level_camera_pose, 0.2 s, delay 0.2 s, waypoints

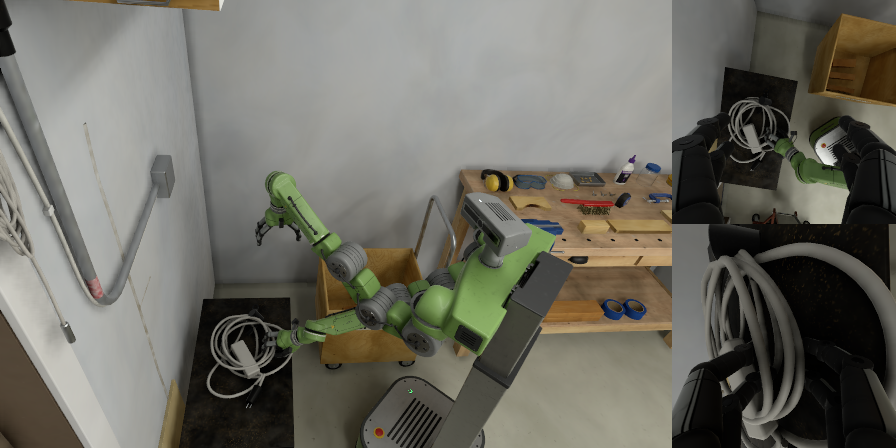R -120 1469 1000, -67 73 17, 73 68 -1, 38, tips 18 -28 147, 18 26 147, -18 15 147, -18 -17 147. L -106 1028 1152, -3 98 17, 97 -1 26, 120, tips 18 68 147, 18 -67 147, -18 -67 147, -18 67 147. Camera 1499, 6 64 77, 100 -9 0
R470867500433573517573568499038t500500500i500500500m500500500r500500500 L474757538497598517597499526120t500500500i500500500m500500500r500500500

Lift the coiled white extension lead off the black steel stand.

R470867500433573517574568499000t500525491i500466484m500466481r500533482 L474757538496598517597499526120
